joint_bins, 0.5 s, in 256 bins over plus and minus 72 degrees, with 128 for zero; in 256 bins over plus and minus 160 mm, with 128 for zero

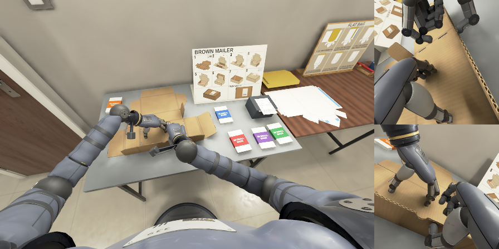R joints 20 16 -59 114 -15 -72 63, 467 38 62, 27 22 -94, 95 8 30, 27, tips 17 18 107, 16 76 107, 6 43 74, -10 40 66, -21 39 59. L joints 32 29 -40 88 66 -69 -44, 524 112 16, 2 1 -100, -27 96 0, 90, tips 14 4 125, 20 -99 125, 1 -103 124, -12 -100 122, -27 -98 105. Torso joints 726. Base. Head -6 54. Camera 119 -8 628, 59 -6 -81, -11 -99 0

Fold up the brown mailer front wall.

130 115 144 112 137 121 140 65 128 128 128 128 128 128 128 128 128 128 128 128 128 128 128 128 128 128 128 128 128 128 236 128 128 128 128 128 128 128 128 128 128 128 128 128 128 128 128 128 128 128 128 128
